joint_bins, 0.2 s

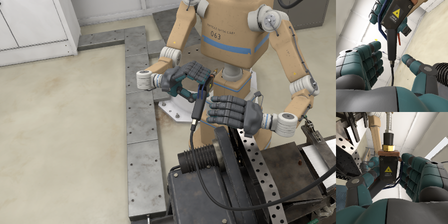R joints 63 -1 55 102 -88 -79, 574 183 1193, -33 94 7, -17 -13 98, 56, tips 0 -46 181, 43 36 182, 14 36 182, -14 36 182, -43 36 182. L joints 32 49 72 132 -73 -44, 640 288 1136, 35 -93 4, -44 -20 -87, 57, tips 0 43 180, 43 -40 184, 14 -40 184, -14 -40 184, -43 -40 184. Torso joints 489. Camera 1391 771 2017, -51 -51 -69, -62 78 -11

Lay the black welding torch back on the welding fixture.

128 128 128 128 128 128 66 128 128 128 128 128 128 128 128 128 128 128 128 128 128 128 128 127 130 126 130 130 94 128 128 128 128 128 128 128 128 128 128 128 128 128 128 128 128
